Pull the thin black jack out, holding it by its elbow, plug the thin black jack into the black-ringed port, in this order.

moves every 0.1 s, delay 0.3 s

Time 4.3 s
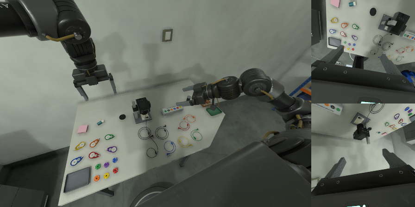C546 R535596362426556537458505409110e638577311 L441580346500600500592500539110e413504291

B500500509
B500500520
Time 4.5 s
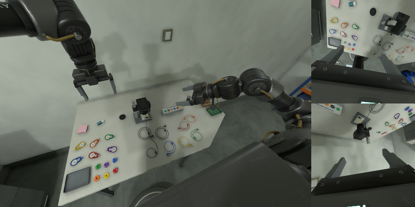C546 R535596362426556537458505409110e638577311 L441580346500600500592500539110e413504291

B500500524
hold
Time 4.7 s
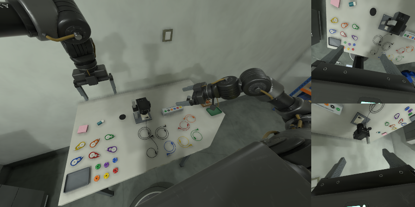C546 R535596362426556537458505409110e638577311 L441580346500600500592500539110e413504291

hold
hold
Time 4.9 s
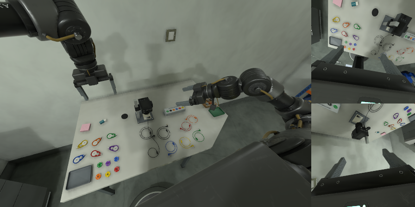C546 R535596362426555537458505409110e639577309 L441580346500600500592500539110e414504292

hold
hold
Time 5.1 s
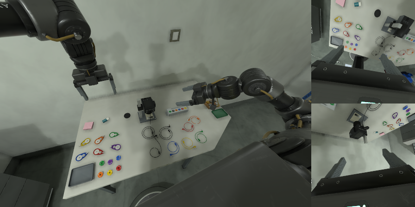C546 R535596362426556537458505409110e639577311 L441580346500600500592500539110e414504291

hold
hold
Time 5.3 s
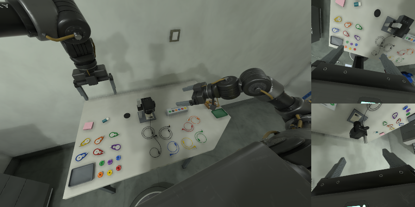C546 R535596362426555537458505409110e638577311 L441580346500600500592500539110e413504291

R499500500
R500503502502500499500
